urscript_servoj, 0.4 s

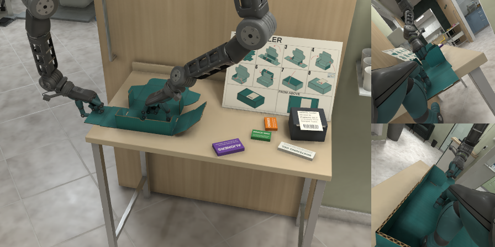R joints 1 23 -84 75 39 -19 -47, 54 10 816, 0 1 -100, -18 98 1, 48, tips 16 3 124, 15 89 125, 6 43 74, -10 41 66. L joints -21 25 -22 36 125 -67 -166, 17 262 790, 7 -40 -92, -16 90 -40, 26, tips 16 -19 107, 16 -75 108, 6 -44 74, -10 -40 66. Torso joints 687. Base. Camera -1166 -656 1807, 74 33 -59, 40 -92 -1
servoj([0.0225, 0.3998, -1.4748, 1.3055, 0.6728, -0.3359, -0.8245]) # right
rq_move(127) # right
set_thumb([0.016, 0.003, 0.124]) # right
set_index([0.015, 0.089, 0.125]) # right
set_middle([0.006, 0.043, 0.074]) # right
set_ring([-0.010, 0.041, 0.066]) # right
servoj([-0.3718, 0.4291, -0.3897, 0.6197, 2.1814, -1.1723, -2.8960]) # left
rq_move(187) # left
set_thumb([0.016, -0.019, 0.107]) # left
set_index([0.016, -0.075, 0.108]) # left
set_middle([0.006, -0.044, 0.074]) # left
set_ring([-0.010, -0.040, 0.066]) # left
set_torso([0.687])
set_base([0.000, 0.000, 0.0000])

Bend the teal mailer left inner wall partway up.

servoj([0.0378, 0.3811, -1.4999, 1.2501, 0.7062, -0.3072, -0.8474]) # right
rq_move(167) # right
set_thumb([0.015, 0.015, 0.124]) # right
set_index([0.016, 0.082, 0.126]) # right
set_middle([0.006, 0.043, 0.075]) # right
set_ring([-0.010, 0.040, 0.066]) # right
servoj([-0.4058, 0.4308, -0.3925, 0.7083, 2.1689, -1.1488, -2.8546]) # left
rq_move(186) # left
set_index([0.016, -0.075, 0.107]) # left
set_middle([0.006, -0.044, 0.075]) # left
set_ring([-0.010, -0.040, 0.065]) # left
set_torso([0.686])
set_base([0.000, 0.000, -0.0002])
